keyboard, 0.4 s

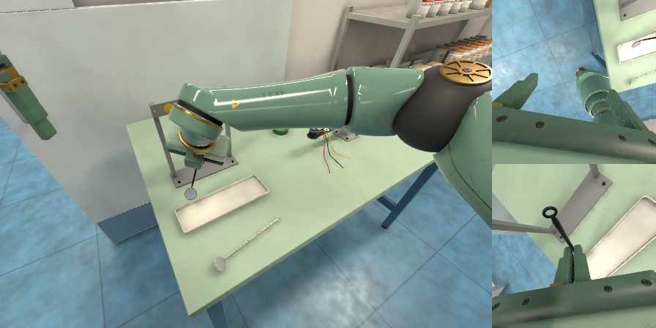R -114 337 377, -23 86 46, 96 29 -6, 4. L -348 172 260, 0 100 0, 100 0 -2, 110. Camera 1297, 0 68 74, 100 0 0

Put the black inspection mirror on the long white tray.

R> d15 f9 s4 k13 e8 j5 x4
